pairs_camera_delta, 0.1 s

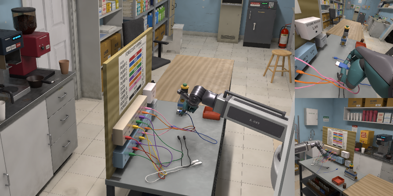R 189 86 1940, -45 75 48, 37 -34 87, 0, tips 17 36 105, 19 58 104, 7 33 70, -8 28 64, -17 31 56. Base. Camera 1028, 2 -92 -40

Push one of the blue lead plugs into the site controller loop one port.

position x=-22 y=+18 z=-45 rotation rx=-0.3 ry=-2.0 rz=+0.8 grip=+1 thumb thumb_x=+4 thumb_y=+20 thumb_z=-13 index index_x=+4 index_y=-18 index_z=-13 middle middle_x=+0 middle_y=-1 middle_z=+1 ring ring_x=+0 ring_y=+0 ring_z=-1 little little_x=+0 little_y=+0 little_z=+0
